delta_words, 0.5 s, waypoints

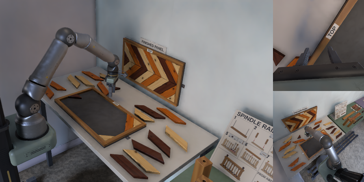R -108 828 1444, -2 100 -5, -22 -6 -97, 53. Base. Camera 888, 3 49 87, 100 -6 0

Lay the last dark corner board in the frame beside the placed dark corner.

R left 2 down 17 away 154 tipaway 3 cw 3 tipright 1
